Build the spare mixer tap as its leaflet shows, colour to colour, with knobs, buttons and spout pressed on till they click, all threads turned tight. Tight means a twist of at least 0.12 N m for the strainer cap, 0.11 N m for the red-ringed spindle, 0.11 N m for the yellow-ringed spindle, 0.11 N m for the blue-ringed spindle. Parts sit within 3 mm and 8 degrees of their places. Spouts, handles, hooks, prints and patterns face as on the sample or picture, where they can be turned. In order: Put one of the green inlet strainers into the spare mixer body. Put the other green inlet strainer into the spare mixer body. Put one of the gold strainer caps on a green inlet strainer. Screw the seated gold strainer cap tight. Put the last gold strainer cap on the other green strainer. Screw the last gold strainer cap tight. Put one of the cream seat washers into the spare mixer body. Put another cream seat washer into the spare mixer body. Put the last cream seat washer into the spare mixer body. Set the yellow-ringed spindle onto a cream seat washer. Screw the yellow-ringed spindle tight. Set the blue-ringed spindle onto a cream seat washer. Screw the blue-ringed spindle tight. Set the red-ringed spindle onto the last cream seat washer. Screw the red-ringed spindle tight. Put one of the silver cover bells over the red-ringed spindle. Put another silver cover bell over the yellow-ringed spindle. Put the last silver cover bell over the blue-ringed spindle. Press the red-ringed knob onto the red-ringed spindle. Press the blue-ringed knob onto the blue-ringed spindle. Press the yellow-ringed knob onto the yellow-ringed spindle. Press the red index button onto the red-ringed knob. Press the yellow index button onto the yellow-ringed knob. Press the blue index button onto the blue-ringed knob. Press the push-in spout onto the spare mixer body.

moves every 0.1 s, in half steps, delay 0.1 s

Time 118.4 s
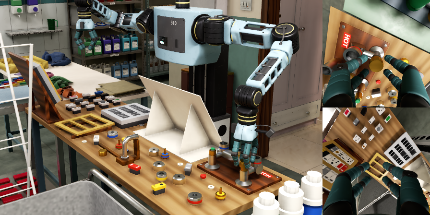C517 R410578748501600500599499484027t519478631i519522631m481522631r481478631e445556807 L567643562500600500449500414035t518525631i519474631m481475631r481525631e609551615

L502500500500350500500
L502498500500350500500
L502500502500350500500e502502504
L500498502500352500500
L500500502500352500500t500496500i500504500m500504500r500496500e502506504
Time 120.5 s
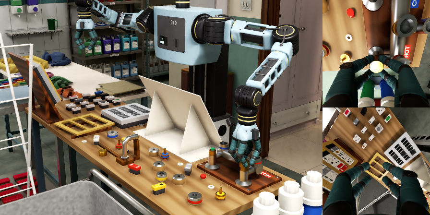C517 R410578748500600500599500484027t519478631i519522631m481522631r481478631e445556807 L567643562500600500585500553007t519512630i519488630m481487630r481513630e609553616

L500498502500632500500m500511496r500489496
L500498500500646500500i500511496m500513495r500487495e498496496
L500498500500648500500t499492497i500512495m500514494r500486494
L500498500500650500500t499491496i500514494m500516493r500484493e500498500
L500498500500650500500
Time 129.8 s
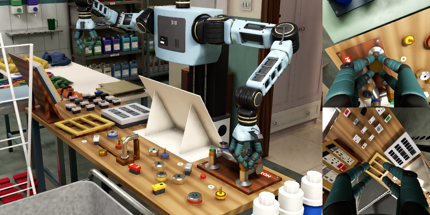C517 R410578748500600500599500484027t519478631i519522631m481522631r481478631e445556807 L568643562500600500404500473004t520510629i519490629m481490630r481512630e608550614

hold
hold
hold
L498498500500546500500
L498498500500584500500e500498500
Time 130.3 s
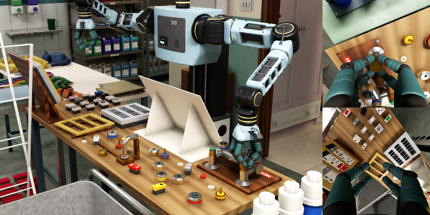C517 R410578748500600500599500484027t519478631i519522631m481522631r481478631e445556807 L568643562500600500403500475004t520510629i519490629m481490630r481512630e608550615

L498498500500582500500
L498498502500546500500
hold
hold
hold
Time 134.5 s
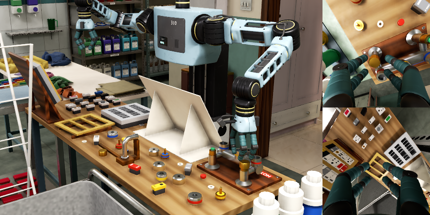C517 R410578748500600500599500484027t519478631i519522631m481522631r481478631e445556807 L565635563500600499477501597036t518526631i519474631m481474631r481526631e610548616

L405468547502434502500t500504500m500496500
L390480555500426502500
L383490560500420502500
L379494562500418500500
L377494562502416502500
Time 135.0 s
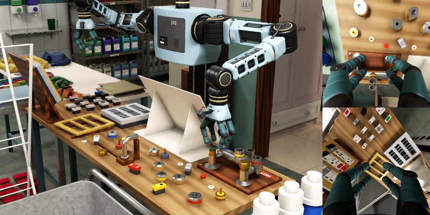C517 R410578748500600500599500484027t519478631i519522631m481522631r481478631e445556807 L545629572500600499437501578045t518530631i519470631m481470631r481531631e606549612

L379494562500418502500
L379494562500418502500
L379494562500418502500
L379494562500416502500
L379494562500416502500
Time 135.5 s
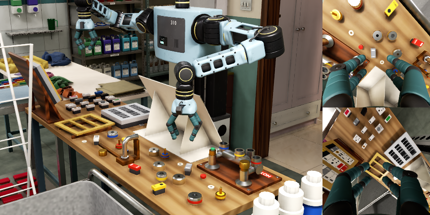C517 R409578748500600500599500484027t519478631i519522631m481522631r481478631e445556807 L516628586500600499402501522045t518531631i519470631m481470631r481531631e590551598

L379492562500416502500e381500451
L379494562500418502500e374502462
L379492560500418502500e371496470
Re500494502 L379494562500418502500e369504485
L379492560500416502500
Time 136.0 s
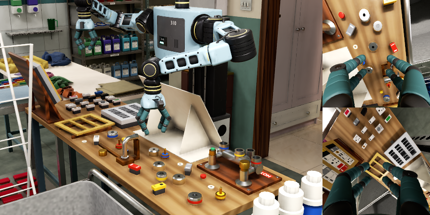C517 R409578748500600500599500484027t519478631i519522631m481522631r481478631e445556807 L489627599500600499408500461045t518531631i519469631m481470631r481531631e565552588

L381494562500416502500
L381498562500416502500
L381502562500418502500
L383512560500418502500
L390528557500418502500
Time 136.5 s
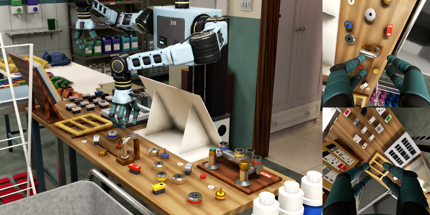C517 R409578748500600500599500484027t519478631i519522631m481522631r481478631e445555808 L462627613501600500448500415045t518531631i519469631m481470631r481531631e536554589

L400546553501418504500
L413568548501418504500
L427584542499418504500
L444592534498424502500e435548561
L457588526498434502500
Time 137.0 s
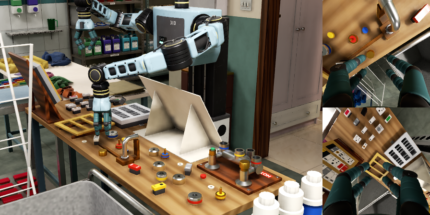C517 R409578748500600500599500484027t519478631i519522631m481522631r481478631e445555808 L442639624501600500506500400045t518531631i519469631m481470631r481531631e514562601

L470570516498452502500
L481548511500466502500
L492526503500482502500
L500512500
hold
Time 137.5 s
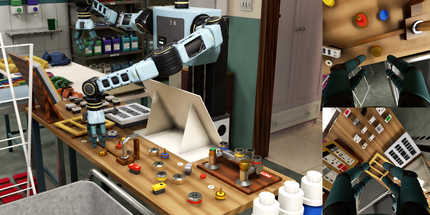C517 R409578748501600500599499484027t519478631i519522631m481522631r481478631e445555808 L436651627501600500536500407045t518531631i519469631m481470631r481531631e505569610

hold
hold
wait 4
L506498497
hold
hold
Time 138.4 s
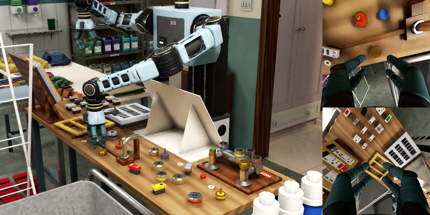C517 R409578748501600500599499484027t519478631i519522631m481522631r481478631e445555808 L436652627500600500536500407045t518531631i519469631m481470631r481531631e506569610

hold
hold
L502510500
L502524500
L504542499
L504550499
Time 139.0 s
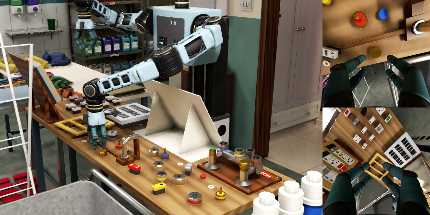C517 R409578748501600500599499484027t519478631i519522631m481522631r481478631e445555808 L436653627500600500536500407045t518531631i519469631m481470631r481531631e506570611

L504544501
L502528500
L502514500
hold
hold
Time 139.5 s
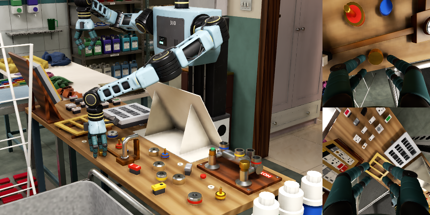C517 R409578748501600500599499484027t519478631i519522631m481522631r481478631e445555808 L436662627500600500536500407045t518531631i519469631m481470631r481531631e505574614

Lt500494500i500506500m500506500r500494500
Lt500498500i500502500m500502500r500498500
Lt500493499i500510498m500510498r500490498
Lt500495500i500505500m500505500r500495500
Lt500495500i500505500m500505500r500495500
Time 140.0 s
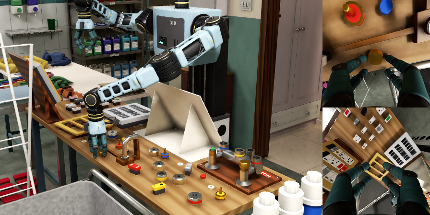C517 R409578748501600500599499484027t519478631i519522631m481522631r481478631e445555808 L436662627500600500536500407038t518527631i519473631m481473631r481527631e505574614

Lt500496501i500500501m500504501r500497501
Lt500499500i500502500m500501500r500499500
Lt500493498i500511497m500509497r500491497
Lt500488496i500520493m500517494r500483494
Lt500485495i500524491m500520492r500479492
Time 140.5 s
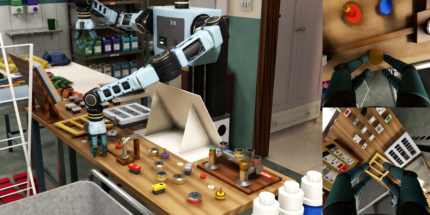C517 R409578748501600500599499484027t519478631i519522631m481522631r481478631e445555808 L436662627500600500536500407029t518522631i519477631m481482630r481519630e505574614

Lt500486495r500485494
L504496501t500484494i500524491m500509496r500490496
L504492501t500486496i500522493m500504499r500496499
L504482499t500488497i500520494m500502500r500498500
L502470500t500489497i500519494m500501500r500499500
